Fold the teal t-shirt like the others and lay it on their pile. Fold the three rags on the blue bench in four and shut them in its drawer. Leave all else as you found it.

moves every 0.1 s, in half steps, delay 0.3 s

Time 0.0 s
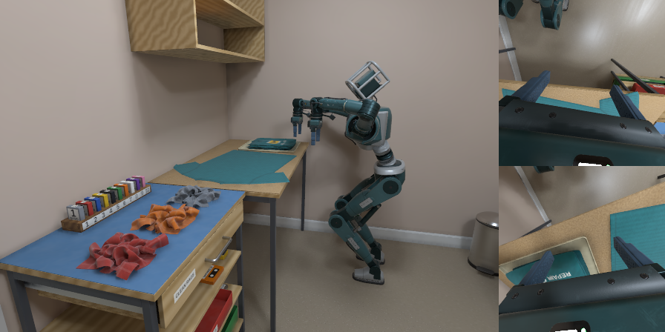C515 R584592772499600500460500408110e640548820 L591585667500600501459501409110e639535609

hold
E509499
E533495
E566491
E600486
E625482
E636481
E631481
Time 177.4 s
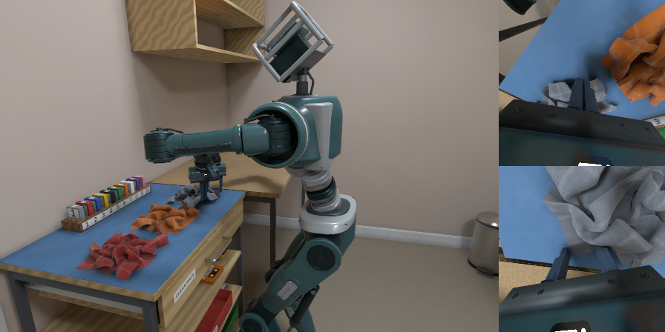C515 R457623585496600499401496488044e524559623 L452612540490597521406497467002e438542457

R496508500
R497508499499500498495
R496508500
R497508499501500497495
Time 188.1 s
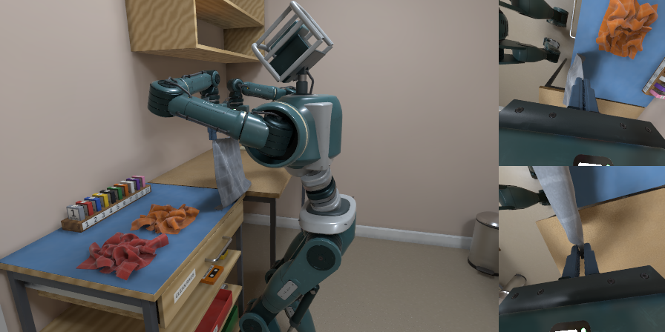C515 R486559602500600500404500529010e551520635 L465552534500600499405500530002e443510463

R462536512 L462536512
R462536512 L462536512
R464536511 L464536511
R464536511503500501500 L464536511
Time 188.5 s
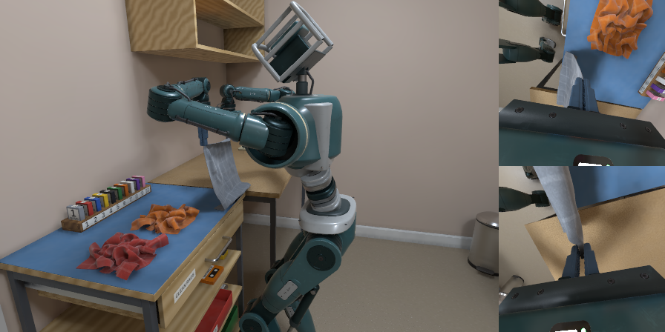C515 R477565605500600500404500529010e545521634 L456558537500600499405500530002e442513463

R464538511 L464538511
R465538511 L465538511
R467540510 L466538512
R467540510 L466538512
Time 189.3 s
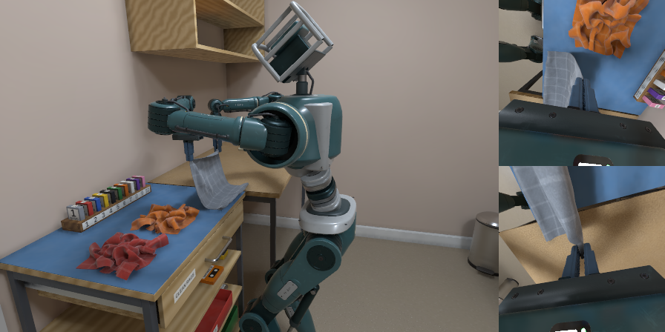C515 R462580610500600500404500529010e533526631 L441574542500600499405500530002e440523466

R470536511501500508500 L469536509502500510500
R473532507503500507500 L473532509503500507500
R479526507503500507500 L479524507502500506500
R485518504 L485518504502500504500
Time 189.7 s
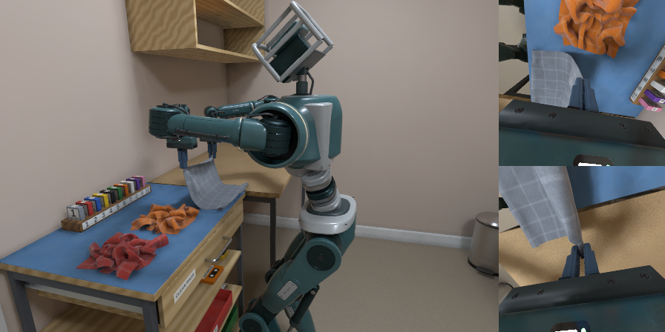C515 R454589612497600501404497529010e528530629 L433582544497600500405497530002e440526468

R492508501 L493510503502500504500
L496502502
hold
hold
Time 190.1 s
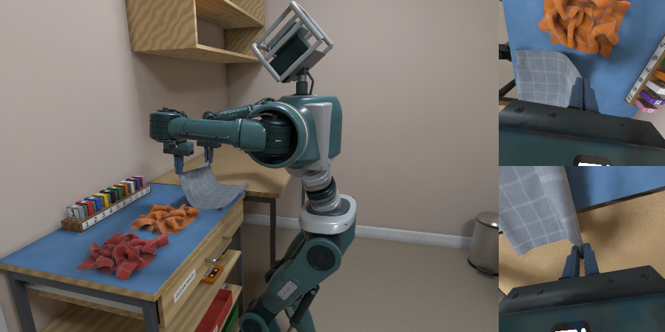C515 R449595614492600503405491529010e526533628 L428589546492600502405492530002e440529469

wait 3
R494506502501500502500 L494506501
R487512506502500504500 L486512504502500504500
R480518509502500506500 L477520508502500506500
R474520511503500507500 L470524511501500508500
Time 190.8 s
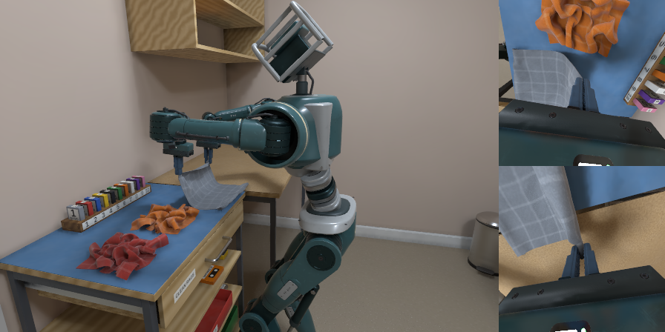C515 R448596614492600503405491529010e526533628 L427589546491600503405491530002e440529469

R470524511502500510500 L464528511501500508500
R468526512503500512500 L459530511504500509500
R466526512505500511500 L455530513505500511500
R464524513504500509500 L456530515503500512500
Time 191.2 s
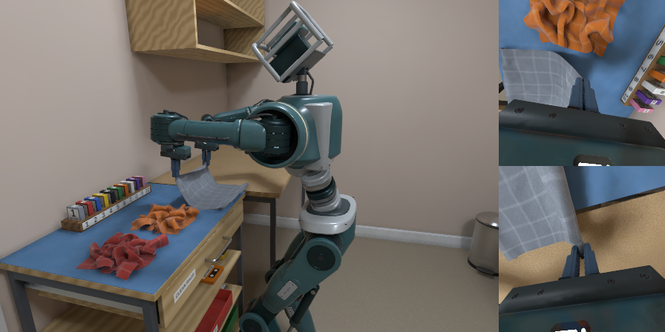C515 R444599615488599504405488529010e524534627 L423592547488599504405487529002e440531470

R464522513502500510500 L456528515502500510500
R462520514503500512500e482504488 L455526513504500509500e503510516
R462520512506500513500e482506488 L455524513505500511500
R462516512506500513500 L454522513504500515500
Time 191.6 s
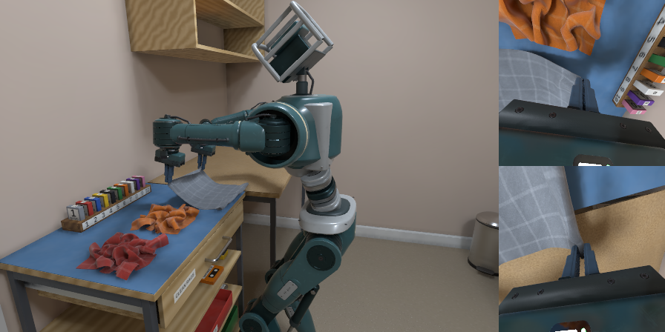C515 R437604618481598506406480529010e521538626 L414599550481598506406480529002e440535473

R464518513504500514500 L454524515504500515500
R462514514504500515500 L454522515504500515500
R466514512504500514500 L455520513504500514500
R469512509503500512500 L459516511505500511500
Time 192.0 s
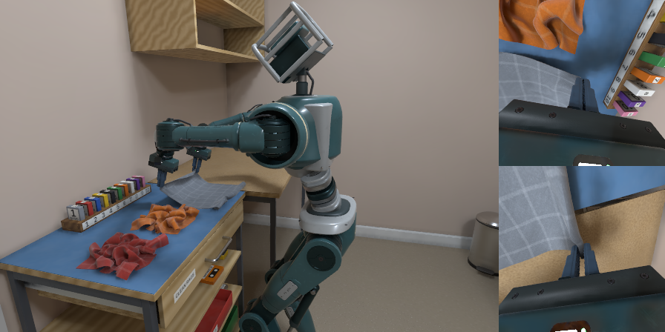C515 R430608620474596509408473528010e517540623 L406603552475596508408474528002e441538477

R475508508504500509500 L469512509504500509500
R481504506503500507500 L479508507503500507500
L486504504
hold
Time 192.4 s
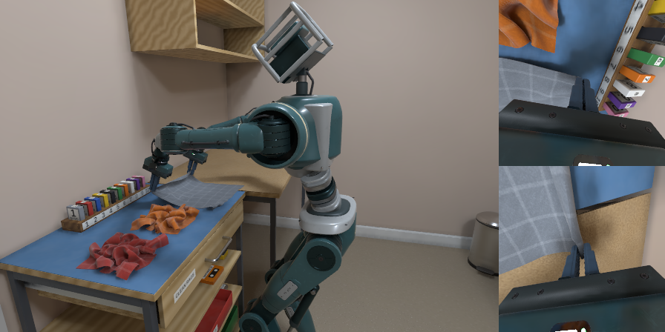C515 R423611623465593511411463528010e515543621 L396608555465593510411464528002e443542481

R500500500
hold
hold
hold
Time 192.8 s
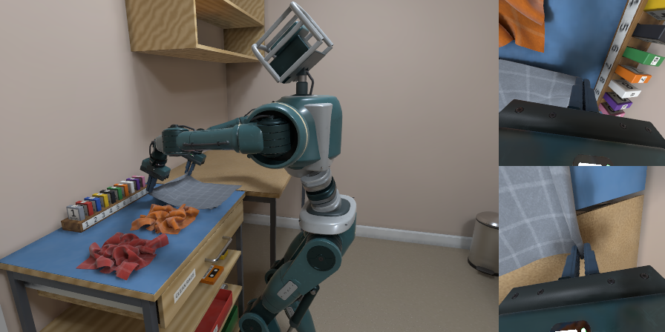C515 R419612624461591512413459527010e514544620 L392610557462592512413460527002e444543482

R493502503501500502500 L493502503500500504500
R485504506502500504500 L487504506501500506500
R481506506502500506500 L483506507501500508500
R481504506503500507500 L483506505501500508500
L488504503
R496500502
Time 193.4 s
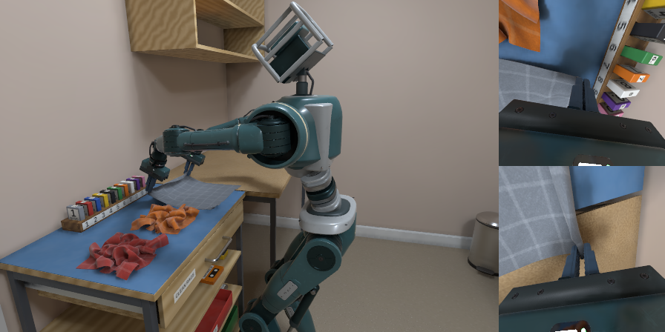C515 R417612625459591513414457527010e513544619 L391610557459590513414457527002e444543483

L500500500501500502500
hold
hold
hold
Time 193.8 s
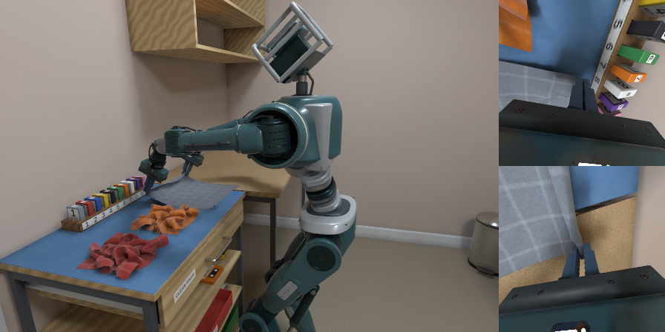C515 R415613625457589514415455526010e512545618 L389611558457589513415455527002e445544484

R504494498 L506490498499500498500
R510486498499500498500 L514482496e494478492
R517476495498500496500 L523472492501498497500
R525470492 L531466491500498496500
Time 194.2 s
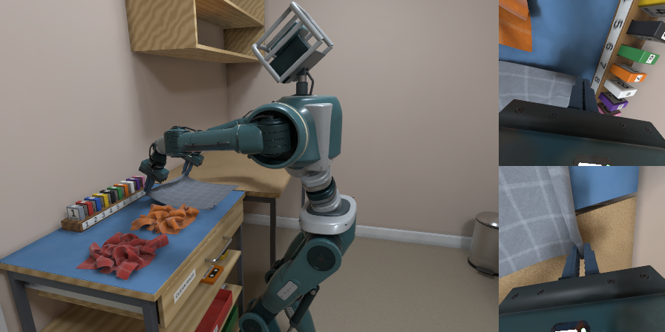C515 R415613625457589514415455526010e512545618 L389611558456589513415454527002e444544484

R530468489498500496500 L538460488498500494500
R534468488498500494500 L542458486498500494500
R536468487498498494500 L546460485498500494500
R540470487 L546462485499500494500
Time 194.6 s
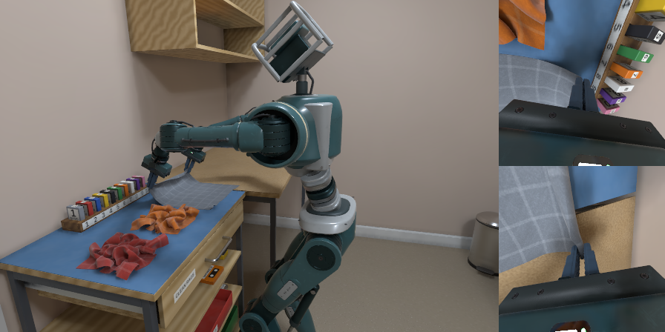C515 R419608624458590513414456526010e515542621 L394604556458590513414456526002e443539480

R542470486498500496500 L549464483
R544472485 L551466482498500496500
R545474483498500496500 L556468483
R549476483 L556470483498500496500e498470481
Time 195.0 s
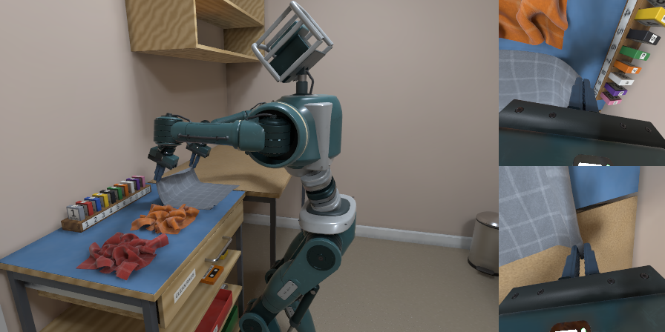C515 R428601621461591512413459526010e521537626 L403596553462592512412460526002e441534474

R549480483498500496500 L555476481
R549488483 L555484481498500496500
R548496484 L556496483499500498500
R548504486501500502500 L556504483500500500500
